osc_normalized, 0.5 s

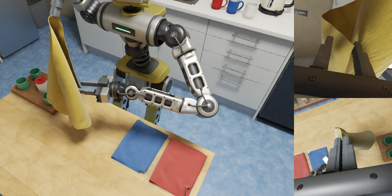R 381 -49 1372, 57 -5 -82, -9 -100 0, 2. L 371 -33 1061, 39 -92 -3, 92 39 0, 33. Base. Camera 807 524 1691, -60 -35 -72, -51 86 1

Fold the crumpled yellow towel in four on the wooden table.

[0.000, 0.000, 0.000, 0.000, 0.000, 0.000, 0.99, 0.007, -0.018, -0.001, 0.000, 0.000, 0.000, 0.39, 0.000, 0.000, 0.000]
